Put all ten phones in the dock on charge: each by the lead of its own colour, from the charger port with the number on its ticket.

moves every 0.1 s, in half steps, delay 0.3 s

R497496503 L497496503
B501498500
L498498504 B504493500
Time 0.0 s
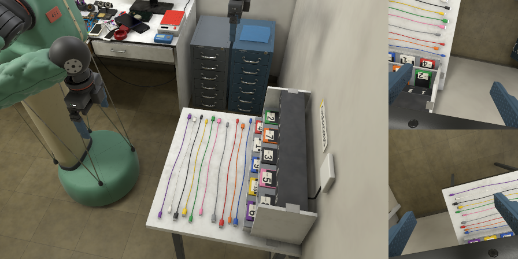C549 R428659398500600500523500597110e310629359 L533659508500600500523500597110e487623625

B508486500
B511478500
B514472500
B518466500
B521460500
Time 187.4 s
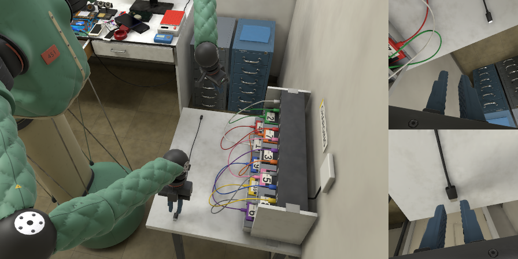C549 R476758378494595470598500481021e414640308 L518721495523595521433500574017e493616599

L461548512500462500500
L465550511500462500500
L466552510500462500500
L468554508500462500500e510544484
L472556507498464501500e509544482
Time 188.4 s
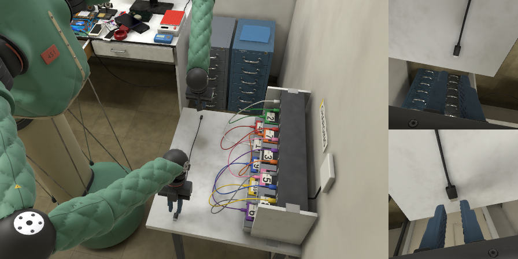C549 R476758378494595470598500481021e414640308 L501749500506595530402500521017e496634595

L498506501
L498498501
hold
hold
hold
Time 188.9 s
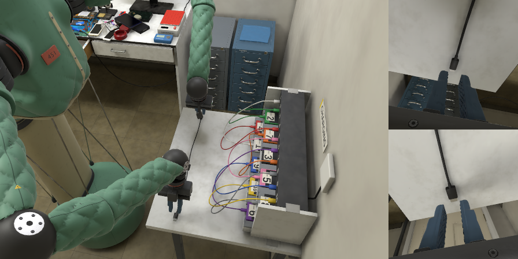C549 R476758378494595470598500481021e414640308 L501758500506595531402500520017e497641592

L500498503
R500496503
hold
L500496503
R497498503
hold
R497504503 L497506503
R498518501 L497520503
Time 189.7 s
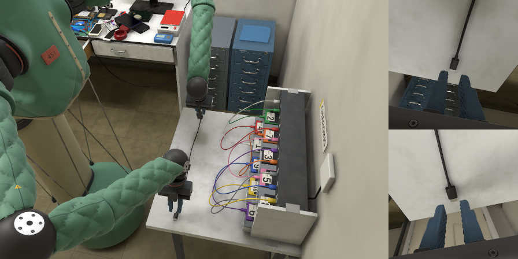C549 R477758378494595470598500481021e414640308 L501758500506595530402500520017e497641592

R498528501 L500528503
R497528503 L500528503
R498524504 L497524503
R498518504 L497518503
R498512501 L498512501
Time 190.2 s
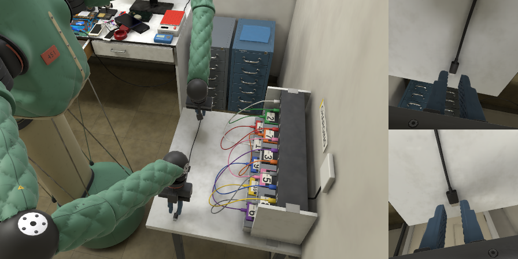C549 R476762378494595470598500481021e415643309 L501761500506595531402500520017e497643592

R498506501 L498508501
R498504501 L498506501
R498504501 L498504501
L498502501
hold
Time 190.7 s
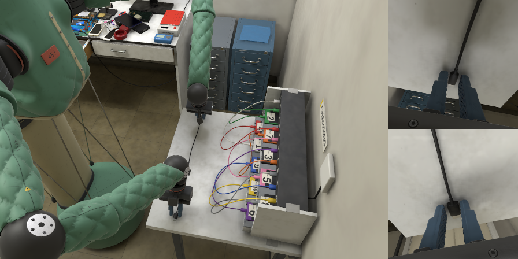C549 R476767379494595470598500481021e416646310 L501767501506595530402500520017e497647591

hold
R498500501500502500479 L498500501500500500483
hold
hold
hold
R498492504500498500500 L497492500
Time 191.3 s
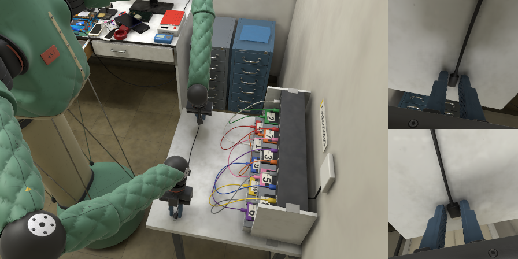C549 R476768379494595470598500480017e416646310 L501767500506595531402500520011e497647590

R498476507500496500500e512488508 L496476495500504500500
R500456510499492498500 L497452490500508500500
R502436514499490498500 L497434481500510500500
R502434514498484501500 L500428474500516500500e508462485
R508434509498476501500 L502422467500526500500e511454475
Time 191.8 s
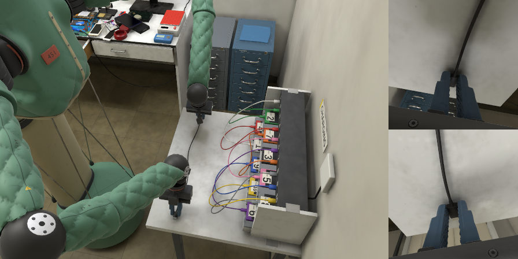C549 R477763380495595470599500483015e416643310 L501763499507595530403500523011e498644590

R508440504500468500500e507480505 L508422462500534500500e511450473
R508444501500466500500e495468497 L510426458500538500500e510456471
R507448499500464500500e492466496 L510428455500538500500e510458471
R510444497500464500500e491464495 L511424454500538500500e509452470
R509448498500464500500 L511430454500538500500
